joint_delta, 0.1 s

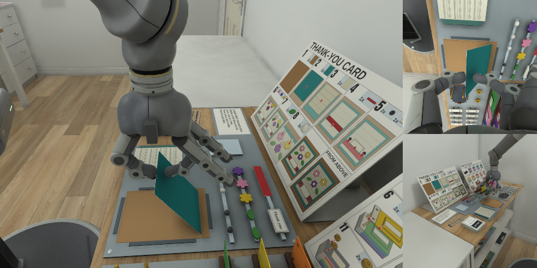R joints 23 22 -20 106 -8 62 -43, 454 -327 112, 0 0 -100, 93 -37 0, 13, tips 0 -20 158, 30 125 157, 0 16 160, -30 122 160. Torso joints 685. Base. Camera 373 -653 436, 37 73 -57, 90 -43 2

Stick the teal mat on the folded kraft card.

R501496500506505491500499t500500500i500500500m500500500r500503497 B500500500
